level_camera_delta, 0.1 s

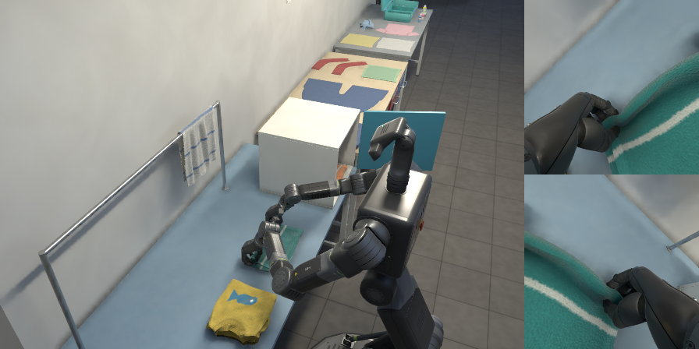R 43 1421 1575, 14 99 -6, -90 16 41, 5, tips 20 44 120, 29 65 126, 3 63 126, -12 58 121, -28 59 109. L -52 1420 1367, 14 99 -6, 90 -15 -40, 1, tips 19 -44 121, 29 -59 124, 5 -61 125, -13 -57 122, -28 -58 109. Base. Camera 1439, -1 58 82, 100 2 0

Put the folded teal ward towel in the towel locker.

R500503498500500500495t501530482i491474489m501487494r500498500l500500500 L501503499500500500499t503467480i492520491m500513495r500502500l500501500 B500500500
